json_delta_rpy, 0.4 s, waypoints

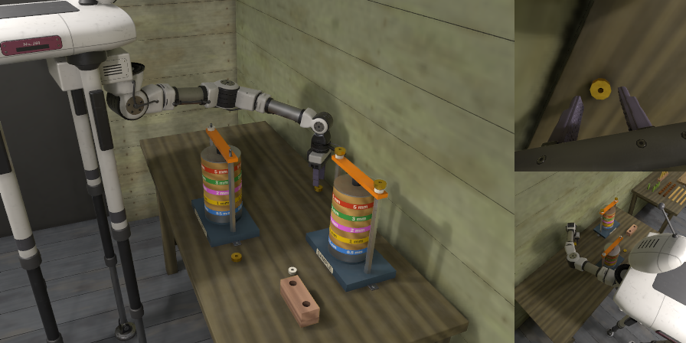R 828 -263 808, 0 -1 -100, -84 -54 0, 48. Base. Camera -137 -1424 1673, 45 75 -49, 86 -52 0

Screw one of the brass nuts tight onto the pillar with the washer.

{"arm": {"position": {"x": 0.1, "y": -1.6, "z": -33.3}, "rotation": {"roll": 0.0, "pitch": -0.1, "yaw": 0.1}}, "base": {"forward": -0.1, "left": -0.2, "turn_left": 0.0}}
